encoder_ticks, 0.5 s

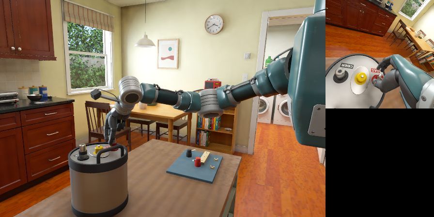R joints 62 19 -63 85 24 -94 89, 656 -35 1049, 8 13 -99, 82 -58 0, 32, tips 19 25 123, 23 72 125, 6 74 125, -10 41 61, -21 40 56. Torso joints 828. Base. Camera 147 522 1310, 46 -87 -19, -88 -47 2
2750,2268,1329,3016,2322,980,3058,32,19,25,123,23,72,125,6,74,125,-10,41,61,-21,40,56,828,0,0,2048

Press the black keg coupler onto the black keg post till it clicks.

2778,2267,1351,3033,2341,939,3040,39,15,20,124,24,74,125,7,75,126,-10,40,66,-21,39,59,828,0,0,2048
